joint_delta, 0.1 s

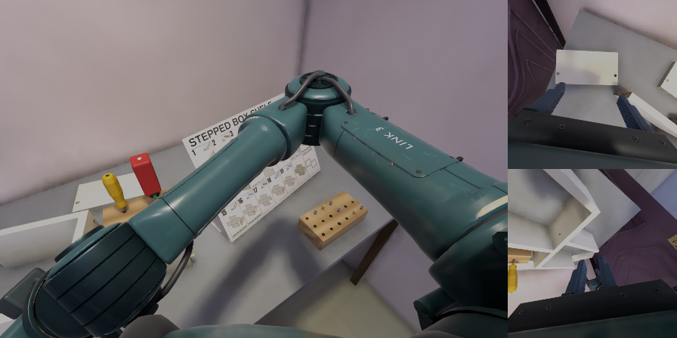R joints 90 3 -94 125 -133 61 -100, 274 180 256, 25 68 -69, -84 51 20, 23. L joints 98 69 -111 81 -103 57 38, 548 516 176, 39 18 -90, 35 -93 -4, 96. Torso joints 404. Base. Head -22 42. Camera 107 -31 579, 69 -28 -67, -37 -93 0

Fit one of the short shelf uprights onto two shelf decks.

L476462464432441407614514
